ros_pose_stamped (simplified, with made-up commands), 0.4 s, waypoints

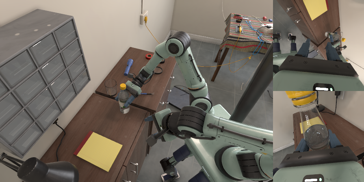R 306 -370 925, 84 42 -34, 45 -89 0, 60. L 276 -66 1106, 20 -52 -83, 6 -84 54, 55. Camera 457 218 1668, -26 -63 -74, -93 38 0
right_pose: {position: {x: 0.3064, y: -0.3700, z: 0.9247}, orientation: {x: -0.797, y: -0.189, z: -0.559, w: 0.132}}
right_gripper: {position: 0.0597}
left_pose: {position: {x: 0.2765, y: -0.0664, z: 1.1065}, orientation: {x: 0.955, y: 0.057, z: 0.086, w: 0.279}}
left_gripper: {position: 0.0550}

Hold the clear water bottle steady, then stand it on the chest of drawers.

right_pose: {position: {x: 0.3004, y: -0.2650, z: 0.9249}, orientation: {x: -0.758, y: -0.310, z: -0.532, w: 0.216}}
right_gripper: {position: 0.0564}
left_pose: {position: {x: 0.2808, y: -0.1397, z: 1.0914}, orientation: {x: 0.977, y: -0.074, z: 0.102, w: 0.171}}
